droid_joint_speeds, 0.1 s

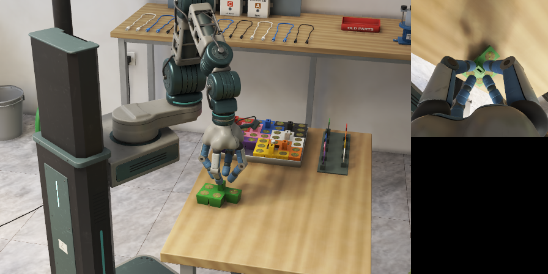R joints 14 99 12 120 0 48 42, 95 -343 873, 0 0 -100, -90 -43 0, 27, tips 0 -23 158, 23 0 158, 0 23 158, -23 0 158. Torso joints 538. Base. Camera -1010 -1463 1740, 61 66 -43, 73 -68 1

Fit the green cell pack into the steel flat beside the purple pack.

[0.00, 0.00, 0.00, 0.00, 0.00, 0.00, 0.00, 0.83, 0.000, 0.000, 0.000, 0.000, 0.000, 0.000, 0.000, 0.000, 0.000, 0.000, 0.000, 0.000, 0.000, 0.000, 0.000, 0.00]
